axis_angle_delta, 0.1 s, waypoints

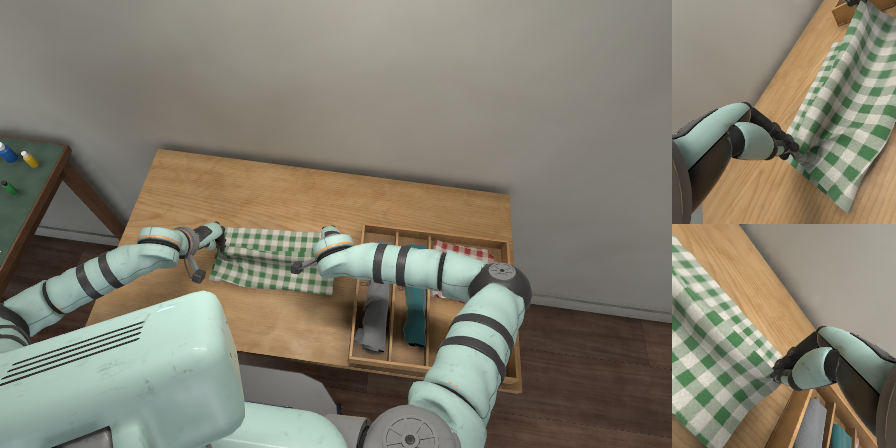R 456 -89 72, -5 -2 -100, 99 14 -5, 0, tips 9 40 103, 18 38 104, 3 43 108. L 431 162 67, 2 -5 -100, -92 38 -4, 0, tips 10 -47 102, 18 -41 105, 1 -43 106. Base. Camera 49 -130 985, 47 3 -88, 14 -99 3

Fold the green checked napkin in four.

right position: 2.0 0.0 -1.7; rotation: 0.24 -0.63 -0.74 4.0; thumb: 0.8 2.6 -1.5; index: -0.4 -1.9 -1.0; middle: 0.2 -1.6 -0.8
left position: 1.9 0.3 -1.5; rotation: -0.03 0.64 -0.77 3.4; thumb: 0.7 -2.1 -1.3; index: -0.3 1.8 -1.0; middle: 0.3 1.1 -0.6
base: 0.0 0.1 0.0
